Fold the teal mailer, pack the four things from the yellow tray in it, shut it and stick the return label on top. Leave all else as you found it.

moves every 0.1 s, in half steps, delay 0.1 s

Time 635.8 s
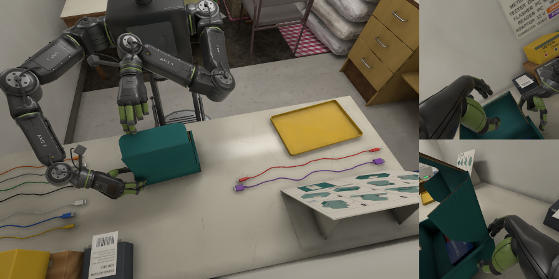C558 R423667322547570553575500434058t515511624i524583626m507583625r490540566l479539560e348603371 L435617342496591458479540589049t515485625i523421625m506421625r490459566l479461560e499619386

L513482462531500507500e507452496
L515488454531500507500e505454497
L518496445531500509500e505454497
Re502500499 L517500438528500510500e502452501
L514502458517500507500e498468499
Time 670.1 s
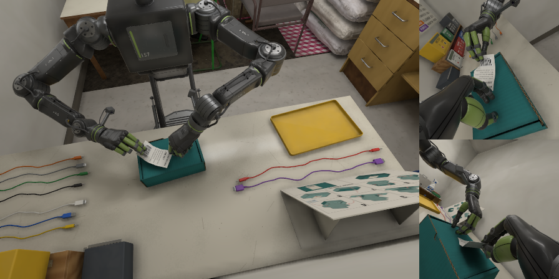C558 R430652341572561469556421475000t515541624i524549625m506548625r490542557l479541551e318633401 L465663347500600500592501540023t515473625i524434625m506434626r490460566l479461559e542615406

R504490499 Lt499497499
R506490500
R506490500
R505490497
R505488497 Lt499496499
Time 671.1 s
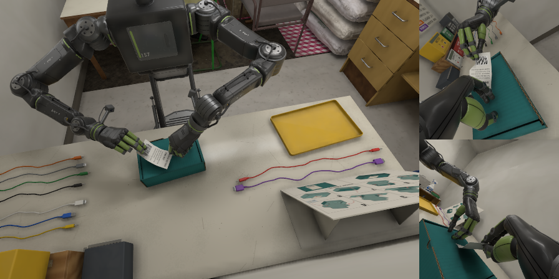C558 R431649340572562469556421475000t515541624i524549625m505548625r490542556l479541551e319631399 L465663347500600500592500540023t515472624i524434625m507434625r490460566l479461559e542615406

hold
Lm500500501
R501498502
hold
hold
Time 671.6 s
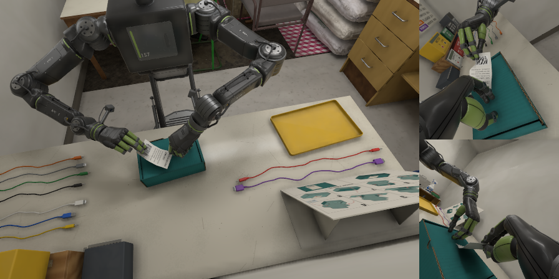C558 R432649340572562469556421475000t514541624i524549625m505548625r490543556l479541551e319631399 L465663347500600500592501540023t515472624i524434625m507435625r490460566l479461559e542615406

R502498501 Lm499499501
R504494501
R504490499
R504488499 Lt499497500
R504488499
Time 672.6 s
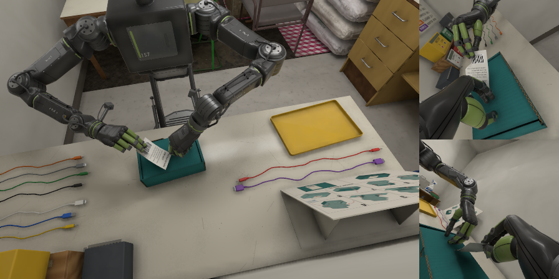C558 R433644340572562469557421475000t514541624i524549625m505548625r490543556l479541551e319628397 L465663347500600500592500540022t515472625i524434625m506434625r490460566l479461559e542615406

R504486501
R502488499
R502488499 Lt500498500
R504488501 Lm500498501
R504486501
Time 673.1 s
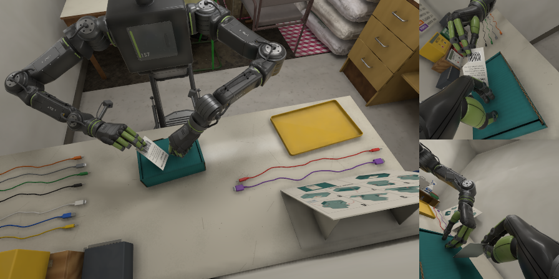C558 R434641340572562469556421476000t514541624i524548625m505548625r490543556l479541551e319626396 L465663347500600500592500540022t515472625i524434625m507434625r490460566l479461559e542615406

R502488501 Lt500499499
R502488501
R502488501
R504488501
R504490501 Lm499498501
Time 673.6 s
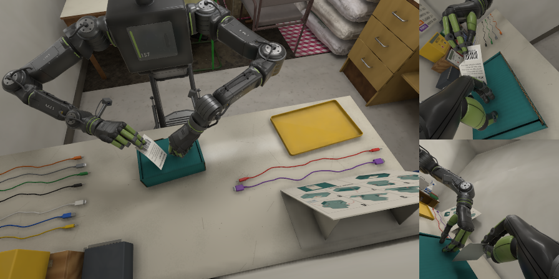C558 R434638339572562469557421475000t514541624i524548625m505548625r490543556l479541551e319624395 L465663347499600500592501540023t515472624i524434625m507434625r490460566l479461559e542615406

hold
hold
R499498502
R501498502500502500500 L503510503m500498501
R509496507502514499500 L512496501500498500500t500499500
R515496513507526498500 L521480500500496500500
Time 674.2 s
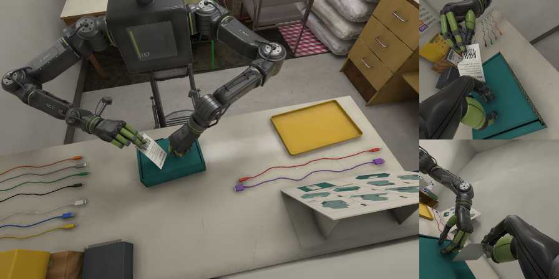C558 R435637340571561466555421472000t514541624i524548625m505548625r490543556l479541551e320626396 L466663347500600500592500540022t515471624i524434625m506433625r490460566l479461559e543615407

R517496515507532496500 L527472499500496500500m500499501
R517496515505534495500t498514494m500495497 L527472501t500501501m500501500
R517496513505536495500 L527478501
R518496509505536495500 L528482497t500501500m500502499
R519498507505536495500 L528484496
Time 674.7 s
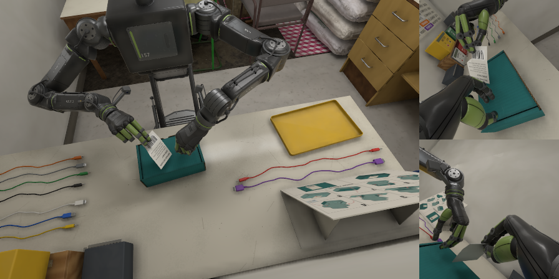C558 R439637342561562450539422451000t514541623i524548625m506549625r490543556l479541551e329646397 L473657346500600500591500542023t515472625i524434625m506433626r490460566l479461559e546612410

R519498507504536495500 L528486496
R518500509503536497500 L526488497
R520500510503536497500 L524490496
R520500512504536495500 L516492494
R520500512504536495500 L510496494
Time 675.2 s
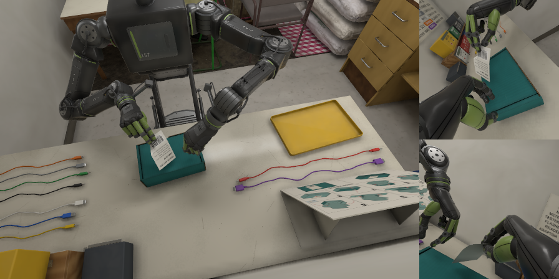C558 R443638343544561434516423438000t514541623i523548625m506549625r490543556l479541551e350664396 L480655344500600500591500542023t515473624i524434625m506434625r490460566l479461559e548612412

R520504510503536497500 L502498494
R520512510501536496500 L496498493
R517522513501534496500e577530516 L490498491
R514530516501528496500 L486498492
R504540522501518498500 L479500488
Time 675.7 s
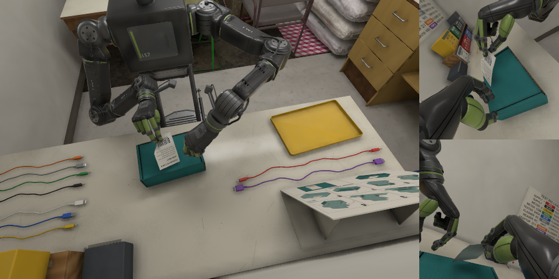C558 R448643346524562425492424435000t514541623i523548625m506549625r490543556l479541551e372673400 L479655342500600500591500541023t515473624i524434625m506434625r490460566l479461559e546612410

R496550530500508500500 L471502484
R489552532500504500500 L449508481e468496468
R489548530 L427512477
R492540523 L411516475
R494532515e480506513 L409520476
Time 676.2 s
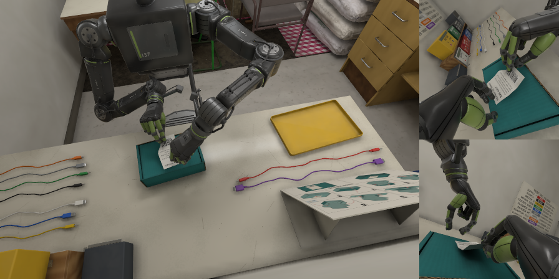C558 R446656353521562424489424435000t514541623i523548625m506549625r490543556l479541551e369678409 L463658336500600500591500541023t515473624i524434625m506434625r490460566l479461559e535612400

R495518509 L440512485
Rt497512495m500492496 L478502496
hold
L501498502
R500502500t497511496m499493496
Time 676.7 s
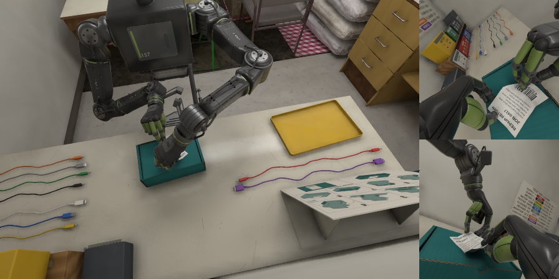C558 R446658354521561424489424436000t514543623i523548625m507551626r490543556l479541551e367678410 L456660334500600500591500542023t515473624i524434625m506434625r490460566l479461559e529613396

R502496499 L498490499
R503490497 L497482497
R502488499500506500500m498490495
R504490501500512500500 L499494502
R504494501500520500500
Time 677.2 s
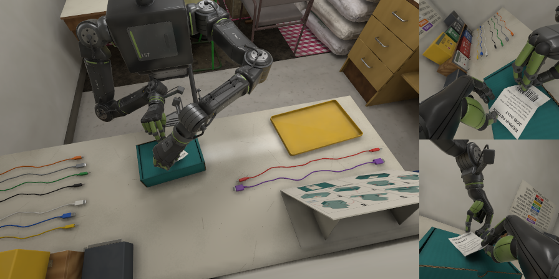C558 R446656354517562423487424436000t513542623i523547624m506550625r490543556l479541551e371679410 L455658333500600500591500541023t515473624i524434625m506434625r490460566l479461559e529612396

R504496501498526499500
R504498501498528499500
R504498501500526500500e553500503
R501498502500518500500
Rt500512495i498495498m500490494 Li499500500
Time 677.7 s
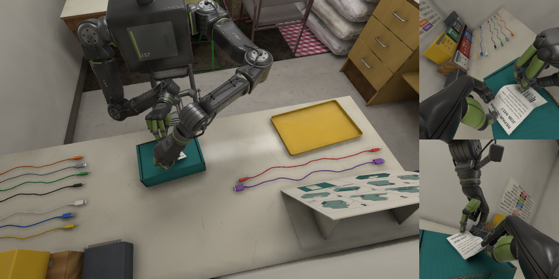C558 R447656353500561421472424441000t513542623i523546624m506550626r490543556l479541551e385680411 L455658333500600500591500542023t515473624i524434625m506434625r490460566l479461559e529612396

R498498501
Rm499491495
Rt498513495m497493496 L499498502500498500500
hold
R498498501m498492495
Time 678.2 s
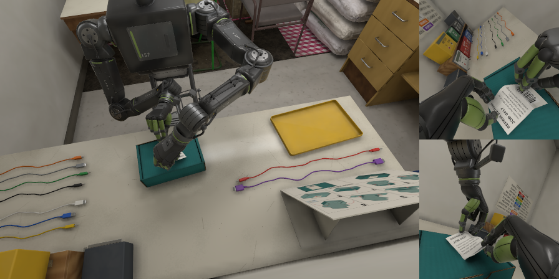C558 R447656353500561421472424441000t513542623i523547625m507550626r490543556l479541551e385680411 L455658333500600500591500542023t515473624i523434625m506434625r490460566l479461559e529612396

Rm499490494
hold
Rm497491495
hold
hold
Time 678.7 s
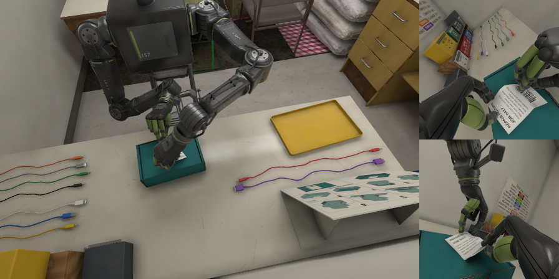C558 R447656353500561421472424441000t513542623i523547625m506550625r490543556l479541551e384680411 L455658334500600500591500542023t515473624i523434625m506434625r490460566l479461559e529612396

R498496501499498502500t500507498i500497499m500495497 L499494502
R498492499t501500500i501500500m502500500 L502490501i501501500
R498492499501494504500t501498500i500502500m502502500 L504490501
R500494500501492504500t500496500i500505501m501504500 L504490501
R498496501498490506500t501490500i500512500m501512499r500499502l500499502 L504490501
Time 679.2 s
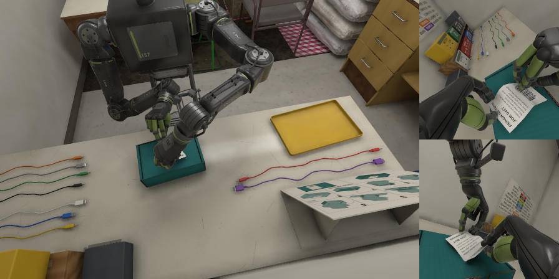C558 R447655353501562421477424440000t513539624i523547624m507553626r490543556l479541551e383680410 L456656333500600500591500542023t515473624i524434625m506434625r490460566l479461559e530612396

R498498501498488506500t502487500i501518501m500514499r500498504l500499503 L504490501
R498500501500484506500t502487500i501516500m500509500 Li499500500
R499500502500480508500t502490500i500507500m499502500r500499506l501499505
R500500500499476510500t502494500i500501500 L498498501
R500502500499472510500l500500503e445484480
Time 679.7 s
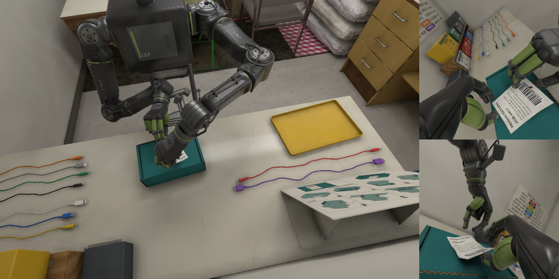C558 R447655353510562422493422438025t516524624i523563625m507564625r490541563l479540557e374679408 L457655333500600500591500542023t515472624i523434625m506434625r490460566l479461559e530611397

R499502502499468510500t500499501r500500502l500500502
R501504502497466510500t500501501r500500502l500500502
R501506502497468510500t500502501
R501504502497470510500t499503500r500500502 L499498502
R499500502496480505500t499503500
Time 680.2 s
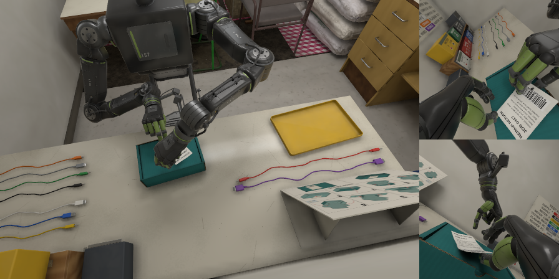C558 R448657353526562426520421441024t516524625i523563625m506563625r490541565l479540559e358672404 L457655333500600500591500542023t515472624i523434625m506434625r490460566l479461559e530611397

Rt499503500
Rt499503500
Rt500503500
Rt500502500
R499498502500504500500
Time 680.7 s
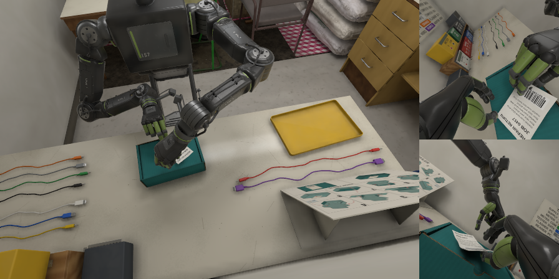C558 R448657353528561426522421443020t515529625i523563625m506563625r490541566l479540559e355672404 L457655333500600500591500542023t515472624i523434625m506434625r490460566l479461559e530611397

R499494502500516500500
R499488502500530500500e562522503
R499488502499536502500e572522504
R501492504499534502500e571518508
R501498504500532500500
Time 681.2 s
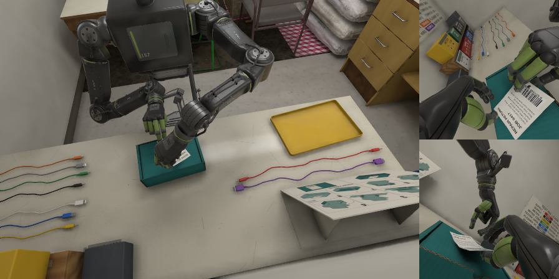C558 R447655353509562422507421439019t515529625i523563625m506563625r490541566l479540559e370676405 L457655333500600500591500542023t515472624i523434625m506434625r490460566l479461559e530611397

R499500502500532500500
R499502502500532500500t500499499
R499502502500528500500
R499500504500518500500
hold
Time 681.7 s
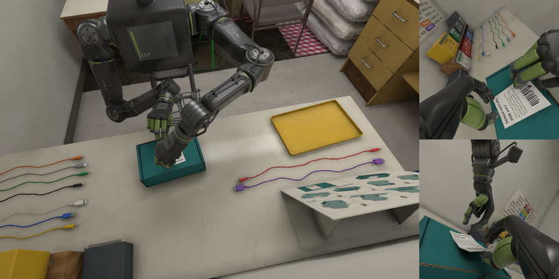C558 R447656353489562422491421439020t515528624i523563625m506563625r490541566l479540559e384679408 L457655333500600500591500542023t515472624i523434625m506434625r490460566l479461559e530611397

hold
hold
Rt500500501
R500500500 L497506503
R501502496500502500500 L492526506e501508502
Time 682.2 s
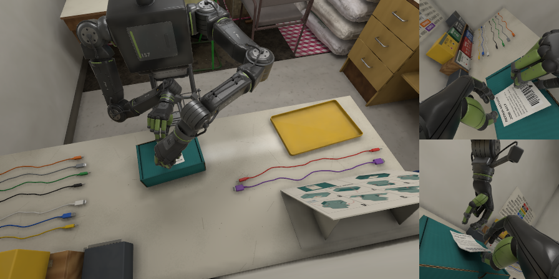C558 R447656353489562422491421439021t515528624i523563625m506563625r490541566l479540559e384679408 L457656333500600500591500542023t515472624i523434625m506434625r490460566l479461559e530612397

R502502494 L489542509e498514499
R501500498500502500500 L493540509
L496530505
L498518501
L499518502
